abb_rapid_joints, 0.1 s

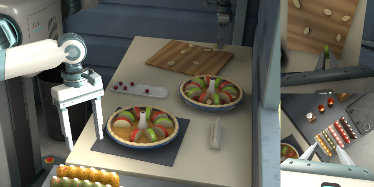R joints 117 65 -103 105 -85 95 -112, 577 -453 219, 15 -9 -99, -50 -87 0, 80. L joints 101 61 -107 63 -82 85 20, 646 627 78, 0 1 -100, -32 95 1, 15. Torso joints 631. Base. Camera 1140 -1304 958, -37 78 -51, 90 43 1
T_ROB_R: MoveAbsJ [117.3,65.4,-102.5,104.7,-85.4,95.5,-112.0], vmax, fine, tool0;
T_ROB_R: g_MoveTo 80.2;
T_ROB_L: MoveAbsJ [100.6,60.7,-107.0,62.7,-82.3,85.3,19.9], vmax, fine, tool0;
T_ROB_L: g_MoveTo 15.3;
Set_torso [630.5];
Set_base [0.0,0.0,0.0];

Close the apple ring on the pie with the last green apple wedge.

T_ROB_R: MoveAbsJ [117.3,65.3,-102.5,104.6,-85.4,95.5,-112.1], vmax, fine, tool0;
T_ROB_L: MoveAbsJ [102.8,61.2,-106.0,74.0,-82.8,87.4,21.7], vmax, fine, tool0;
T_ROB_L: g_MoveTo 13.2;
